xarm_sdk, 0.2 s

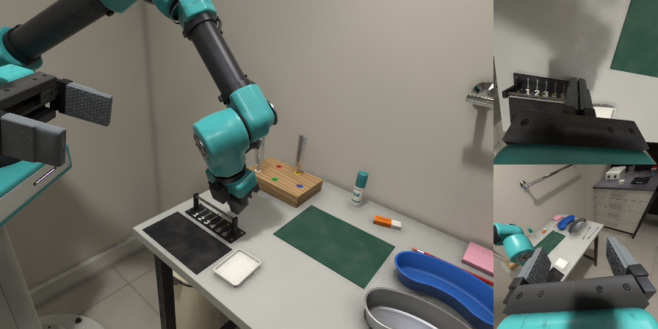R 495 -224 339, 97 4 -23, 5 -100 0, 94. L 648 53 63, 20 28 -94, 81 -58 0, 1. Camera 700 -536 480, -6 88 -47, 99 10 6
right.set_servo_cartesian([495.4, -224.1, 339.4, -180.0, -76.7, 2.6])
right.set_gripper_position(850)
left.set_servo_cartesian([647.6, 53.0, 63.0, -179.9, -20.2, 54.4])
left.set_gripper_position(7)

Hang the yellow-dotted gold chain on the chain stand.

right.set_servo_cartesian([495.4, -224.0, 339.4, -180.0, -76.7, 2.6])
left.set_servo_cartesian([648.2, 53.4, 53.7, -180.0, -20.2, 54.4])
left.set_gripper_position(45)
